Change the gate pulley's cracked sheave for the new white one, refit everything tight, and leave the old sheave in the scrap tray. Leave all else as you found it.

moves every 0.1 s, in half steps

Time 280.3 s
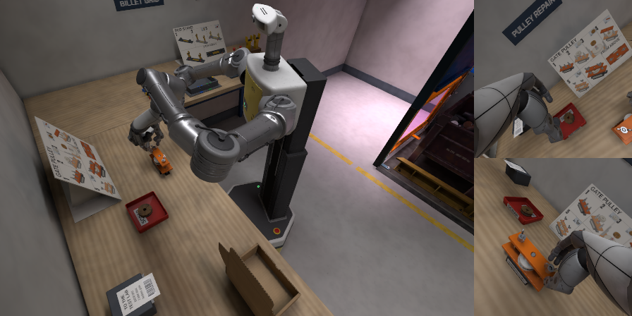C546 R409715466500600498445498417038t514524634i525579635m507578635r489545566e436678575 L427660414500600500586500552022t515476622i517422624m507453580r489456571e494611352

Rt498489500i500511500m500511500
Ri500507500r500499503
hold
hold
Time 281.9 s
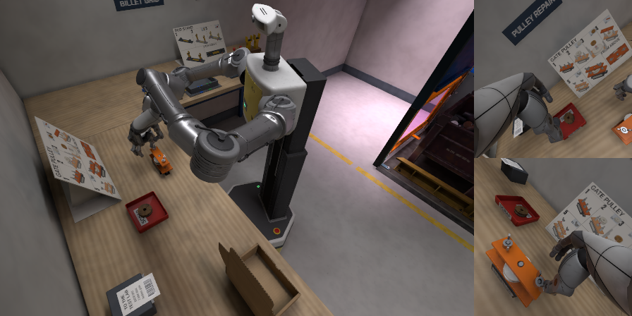C546 R403715461499600500445500416054t513518634i525589635m507589635r489544571e433677568 L427661414500600500586500552022t515476622i517422624m507453580r489456571e494611352

R556502490t499495500
R542502456t499496500
R508500444e485500445
R475498452
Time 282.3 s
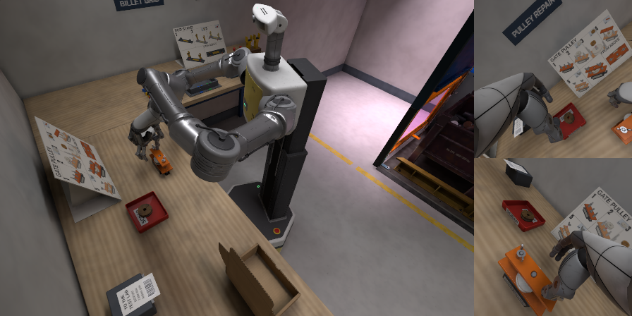C546 R408715453500600500445500416065t512508634i525589635m507589635r489544571e432679563 L428660414499600500586500552022t515476622i517422624m507453580r489456571e494611352

R453498481
R449498517t501506500
R471498548t501506500
R501500561
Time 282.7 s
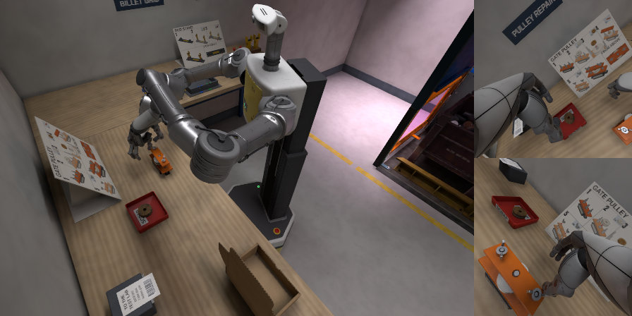C546 R400715457500600500445500416056t513517634i525589635m507589635r489544571e431676564 L427661413500600500586500552022t515476622i517422624m507453580r489456571e494611352

R535500547
R556500517t499496501
R554500478t499494501
R536500451
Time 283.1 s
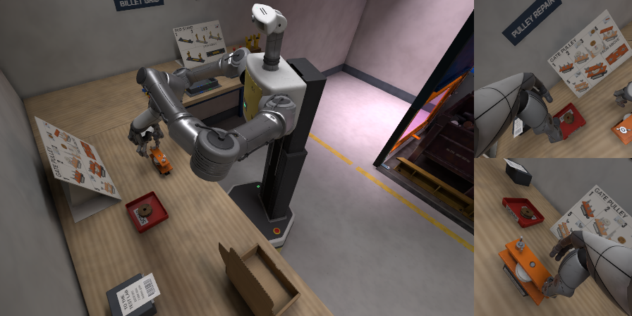C546 R409715458500600500445499416062t512511635i525589635m507589635r489544571e434679568 L427660414500600500586501552022t515476622i517422624m507453580r489456571e494611352

R496500445t500500499
R465500458
R451498491t501505500
R454498529t501506500
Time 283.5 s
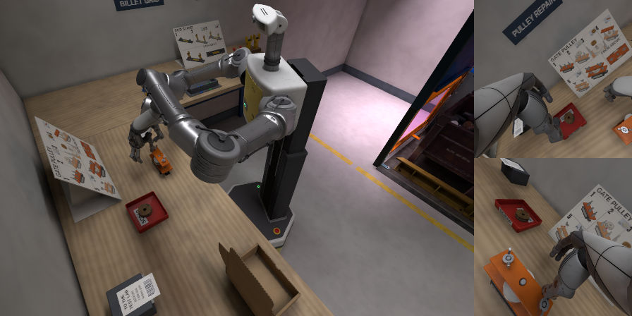C546 R402716452500600500445500416061t512512634i525589635m507589635r489544571e431678560 L427661413500600500586500552022t515476622i517422624m507453580r489456571e494611352

R479498555t501504500
R512498560
R544500538e513502538
R557502506t499496500
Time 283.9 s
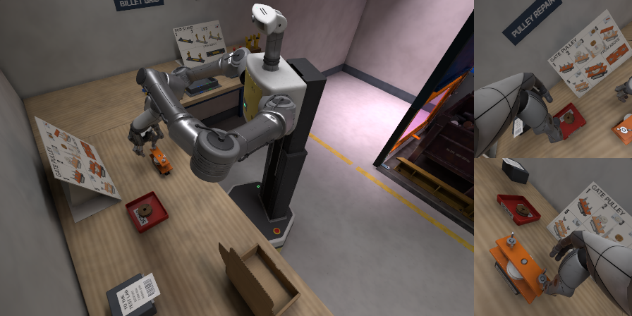C546 R405716461499600500445500416057t513515634i525589635m507589635r489544571e434677569 L427660414500600500586500552022t515476622i517422624m507453580r489456571e494611352

R549500469t499496500
R525500445t500498500
R487500446
R459498466
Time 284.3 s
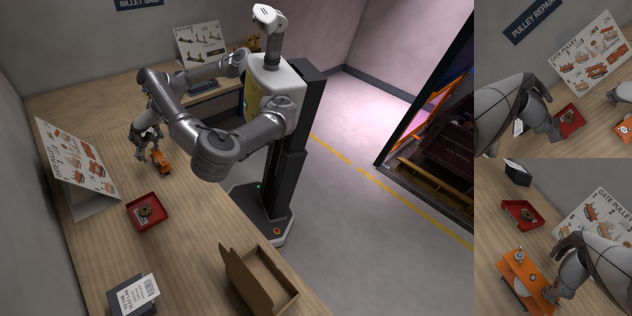C546 R406716452500600500445500416065t512508634i525589635m507589635r489544571e432679561 L428660414499600500586500552022t515476622i517422624m507453580r489456571e494611352

R449498504t501506500
R457498537
R488498559t501504500
R523498556
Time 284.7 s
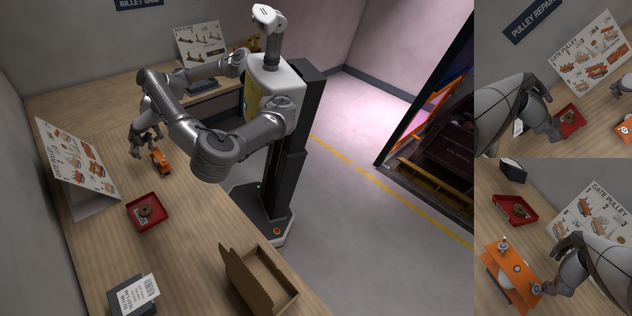C546 R401716459500600500445500416055t513518634i525589635m507589635r489544571e432677565 L427661414500600500586500552022t515476622i517422624m507453580r489456571e494611352

R550500530t500497501
R556502495t499495501
R542502461t499496500
R516498445t500498500
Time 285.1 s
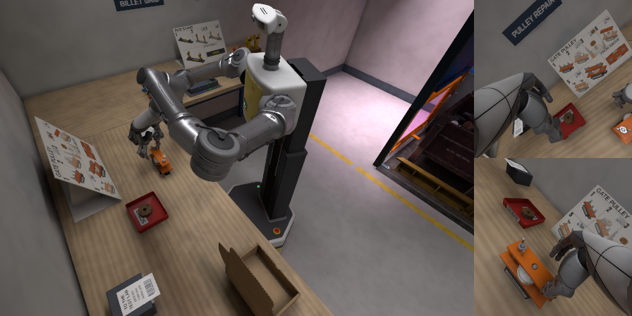C546 R409716456500600500445500416063t512510634i525589635m507589635r489544571e434680566 L427660414500600500586501552022t515476622i517422624m507453580r489456571e494611352

R495498457
R483498476t501504500
R480498490t501506500
R482498496t502510500
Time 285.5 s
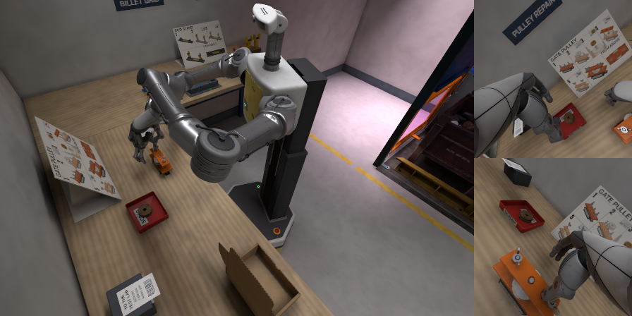C546 R407716451500600500445500416069t511504634i525589635m507589635r489544571e432680560 L428660414499600500586501552022t515476622i517422624m507453580r489456571e494611352

Rt502512500
Rt502515500
R490498502t503517500
Rt503518500
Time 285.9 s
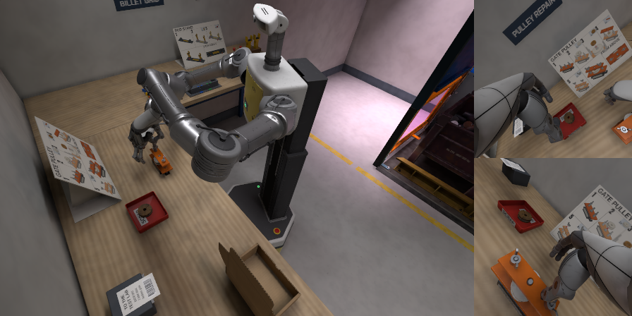C546 R406716451500600500444500417069t511504634i525589635m507589635r489544571e432680559 L428660414499600500586501552022t515476622i517422624m507453580r489456571e494611352

R494496504t503520499
R505494507t504522499
R519490512t504522499e498492513
R520468510t503520499
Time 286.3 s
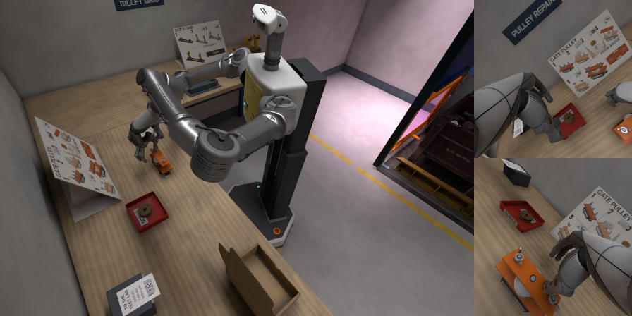C546 R408715453500600500445500417050t514523633i525589635m507589635r489544571e432679561 L427661414500600500586500552022t515476622i517422624m507453580r489456571e494611352

R513446511t502510499
R504440536t499493501
R498444566t498487501
R495452585t498488501
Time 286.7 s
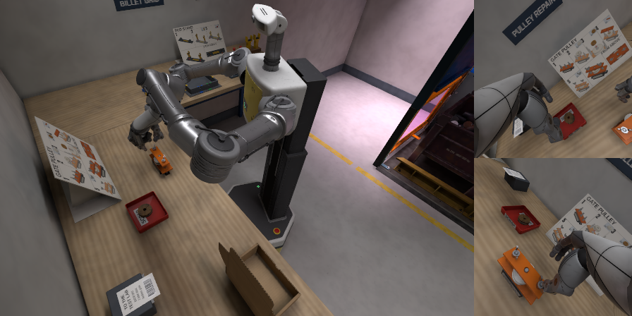C546 R408703462499600500445499416055t513518634i525589635m507589635r489544571e431672568 L427661414499600500586500552022t515476622i517422624m507453580r489456571e494611352

R492460588t499493500
R494470571
R498478548
R499488524
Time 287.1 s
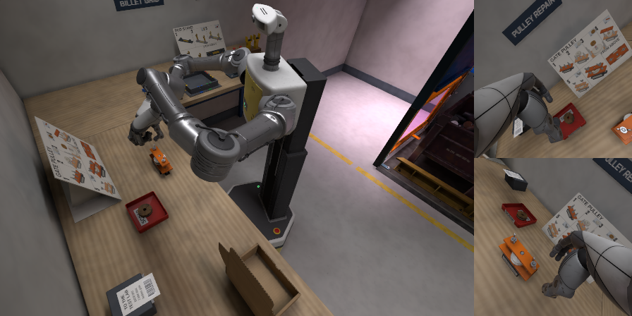C546 R407697476499600499445499416059t512513634i525589635m507589635r489544571e435666583 L427660414500600500586500552022t515476622i517422624m507453580r489456571e494611352

hold
R502498501
hold
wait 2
R502500501
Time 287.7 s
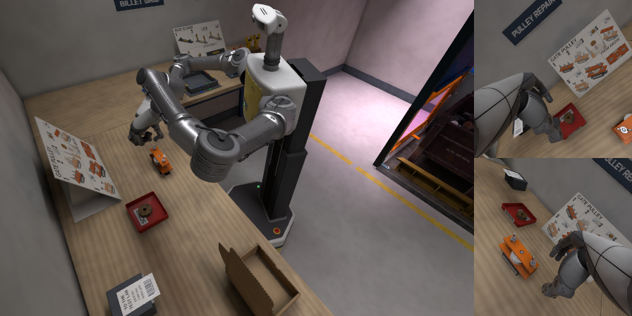C546 R407697476500600500445500416059t512513634i525589635m507589635r489544571e435665583 L427660414500600500586500552022t515476622i517422624m507453580r489456571e494611352

hold
hold
hold
hold
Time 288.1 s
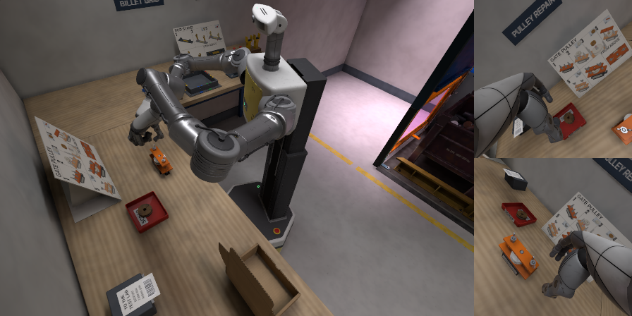C546 R407697476500600500445500416059t512513634i525589635m507589635r489544571e435665584 L427660414500600500586500552022t515476622i517422624m507453580r489456571e494611352

hold
hold
hold
hold
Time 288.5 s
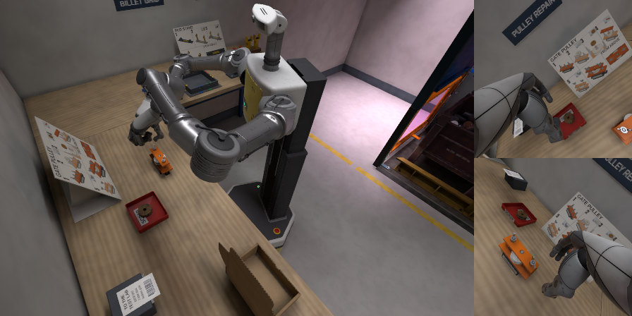C546 R407697476500600500445500416059t512513634i525589635m507589635r489544571e435665584 L427660414500600500586500552022t515476622i517422624m507453580r489456571e494611352

done
